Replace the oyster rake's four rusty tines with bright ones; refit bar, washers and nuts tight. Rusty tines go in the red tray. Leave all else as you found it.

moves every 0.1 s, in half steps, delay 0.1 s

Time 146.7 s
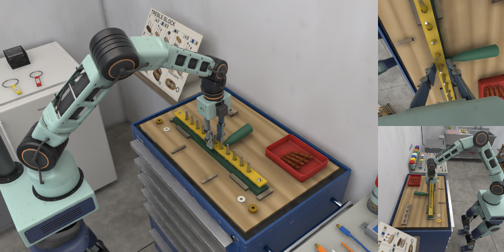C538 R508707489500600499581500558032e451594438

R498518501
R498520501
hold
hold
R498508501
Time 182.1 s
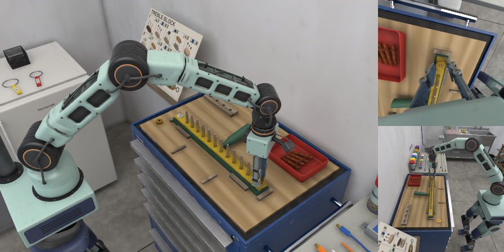C538 R540706444500600500463500407034e458602439

R500500500500380500500
R500500500500380500500
R500500500500382500500
R500500500500380500500e502508465
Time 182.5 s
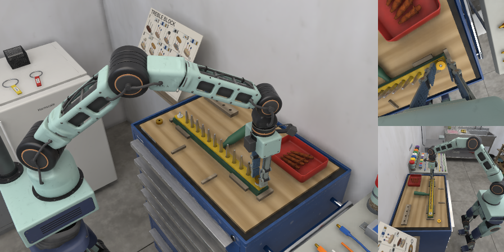C538 R540706444500600500549500413034e459603433

R500500500500380500500
R500500500499380498500
R500500500499382498500
R498500501500380500500
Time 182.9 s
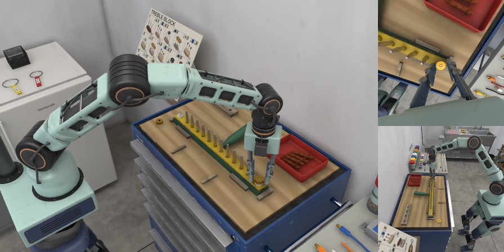C538 R539706444500600500600500495034e459605425

R500502500500380500500
R502502499500380500500e503518467
R500500500500390500466
R500500500500430500500
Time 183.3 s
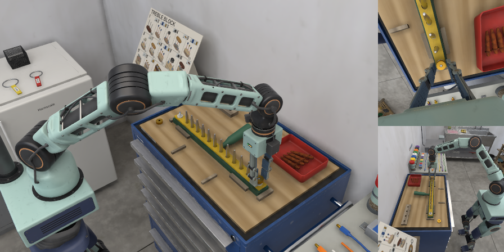C538 R539706445500600500574500567034e460607420

R500500500
hold
hold
R498500501500500500500
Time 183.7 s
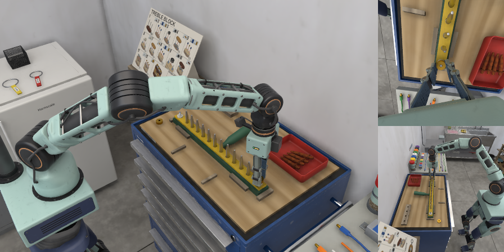C538 R539706445500600500550500586026e460609418

R498500501500508500500
R498500501500550500500
R497500499500594500500
R499500498500616500500
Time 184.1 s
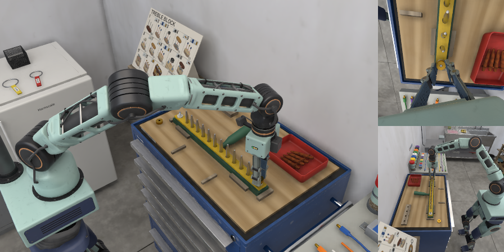C538 R539706445500600500570500572026e460607420

R500500500501622502500
R500500500501622502500e499490525
R498500501500620500500
R500500500500622500500
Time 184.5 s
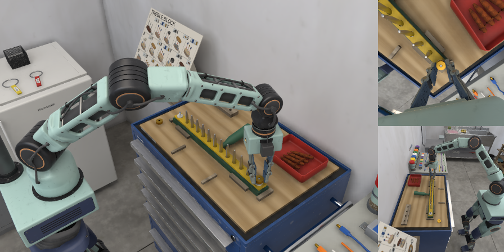C538 R539706444500600500600500490025e459604426

R500500500501620502500
R500500500501618502500
R500500500501618502500
R500500500501620502500
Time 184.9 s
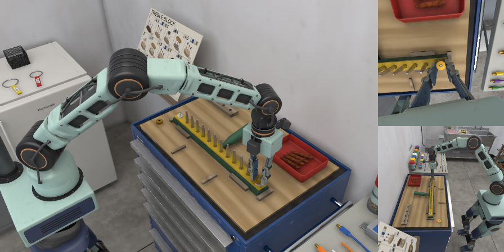C538 R539706444500600500563500423025e459603431

R500500500501620502500
R500500500501620502500e498500523
R500500500500620500500
R500500500500620500500
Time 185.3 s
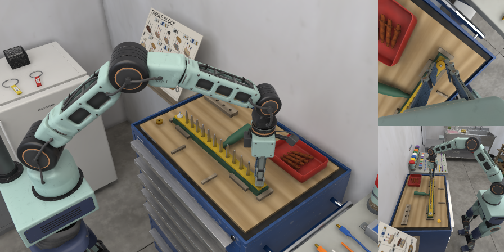C538 R539706444500600500469500405025e458602439

R500500500500620500500
R499500498500620500500
R499500498501620502500
R499500498501620502500
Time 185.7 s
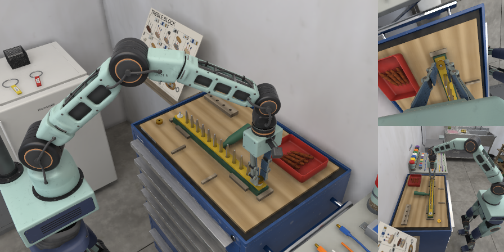C538 R540706444500600500406500466025e458602446

R499500498500620500500
R499500498498620501500
R499500498499618503500e503508523
R499500498499618503500
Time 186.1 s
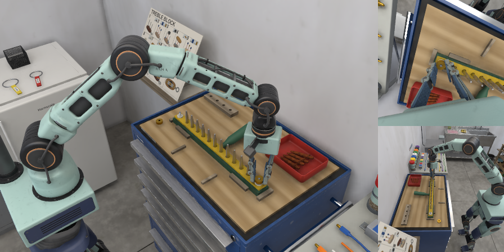C538 R540706444501600500415501552025e458603452

R499500498499610503500
R499500498501570502500
R499500498501526502500
hold
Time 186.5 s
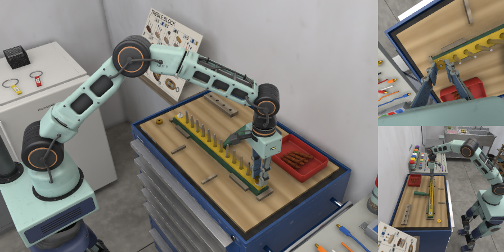C538 R540705444500600500461500592025e458604455

hold
R497500499500500500510
R497500499500500500509
hold
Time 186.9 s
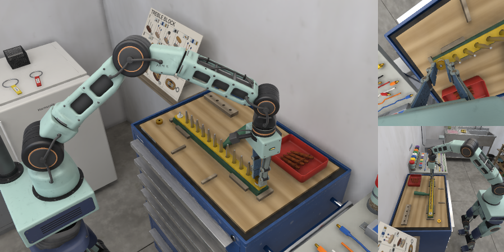C538 R540706444500600500463500593029e458604456

hold
R501500502500490500500
R500500500500450500500
R502500499500406500500
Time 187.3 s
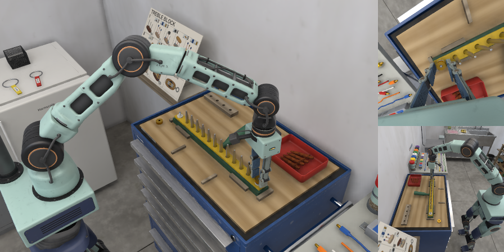C538 R540706444500600500456500590034e458604455

R500500500500386500500
R500500500500382500500
R500500500502380499500
R500500500502380499500
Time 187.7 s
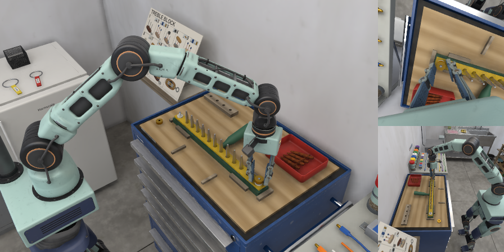C538 R540706444500600500404500527034e458603450

R500500500500380500500
R501500502499380498500e500496464
R500500500500382500500
R499500498500380500500
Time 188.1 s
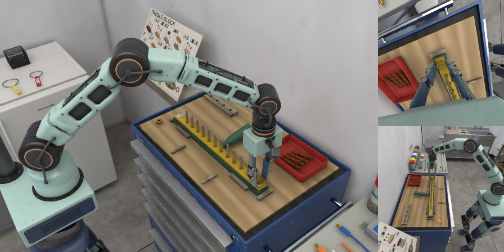C538 R540706444500600500419500442034e458602443

R500502500500380500500
R500500500500380500500
R500500500500380500500
R500500500500380500500
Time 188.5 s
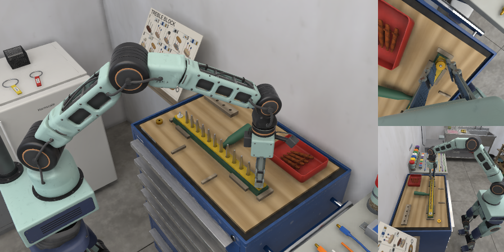C538 R540706444500600500506500400034e459603436

R500500500500380500500
R500500500500380500500
R500502500500382500500e502508465
R500502500500380500500
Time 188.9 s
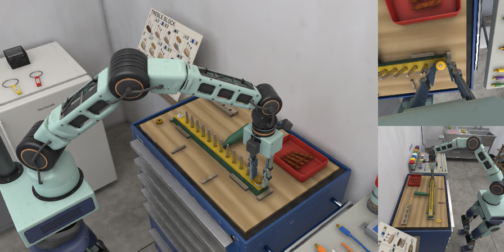C538 R539706444500600500575500434034e459603431

R500500500500382500500
R500500500500380500500
R498500501500380500500
R500502500500382500500
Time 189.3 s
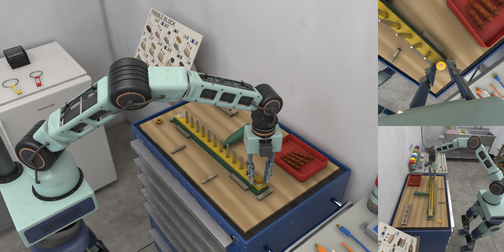C538 R539707444499600500596501528034e460606423

R500500500499382498500
R500500500499388498466e502516468
R500500500500428500500
hold
